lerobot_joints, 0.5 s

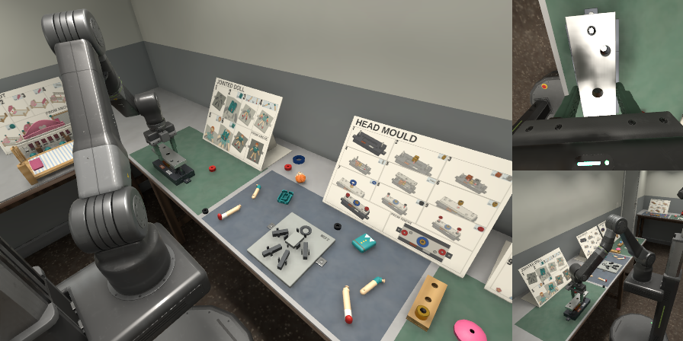R joints -62 52 79 -1 48 -27, 379 450 91, 1 0 -100, 100 -1 1, 56. Torso joints 484. Base. Camera 35 -532 687, 50 62 -60, 72 -69 -11
{"j1.pos": -61.6, "j2.pos": 51.8, "j3.pos": 79.5, "j4.pos": -0.6, "j5.pos": 48.4, "j6.pos": -27.4, "grip.pos": 51, "t1.pos": 484.2, "forward.pos": 0.0, "left.pos": 0.0, "turn_left.pos": 0.0}

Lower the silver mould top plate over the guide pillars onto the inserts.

{"j1.pos": -61.6, "j2.pos": 52.9, "j3.pos": 79.6, "j4.pos": -0.6, "j5.pos": 47.2, "j6.pos": -27.4, "grip.pos": 42, "t1.pos": 484.4, "forward.pos": 0.0, "left.pos": 0.0, "turn_left.pos": 0.0}
